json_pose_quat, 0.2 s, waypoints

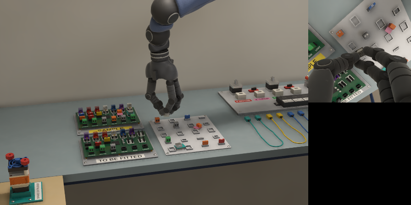R 804 -132 82, -7 -4 -100, -100 -4 7, 0, tips 0 -11 176, 15 16 178, -15 -2 173. Base. Camera 6 1235 774, 48 -78 -39, -85 -52 -1
{"arm": {"position": [0.804, -0.132, 0.082], "rotation": [0.039, 0.721, -0.691, -0.013], "gripper": 0.000, "thumb": [0.000, -0.011, 0.176], "index": [0.015, 0.016, 0.178], "middle": [-0.015, -0.002, 0.173]}, "base": [0.000, 0.000, 0.000]}

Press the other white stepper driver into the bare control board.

{"arm": {"position": [0.814, -0.114, 0.081], "rotation": [0.047, 0.844, -0.534, -0.005], "thumb": [0.000, 0.017, 0.158], "index": [0.015, -0.014, 0.164], "middle": [-0.015, -0.014, 0.166]}}
